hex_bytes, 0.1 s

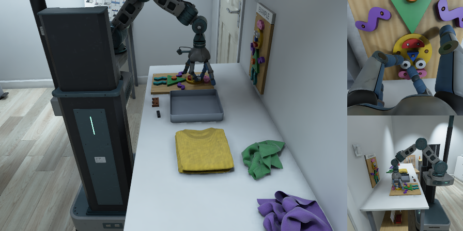R 109 601 1307, 0 100 0, 74 0 67, 17, tips 0 -18 157, 100 0 155, 0 19 157, -97 0 156. Base. Camera 644, -2 54 84, 100 3 0

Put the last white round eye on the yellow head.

800800800800800800FB08007CC81380080080080085A827800800800800800800
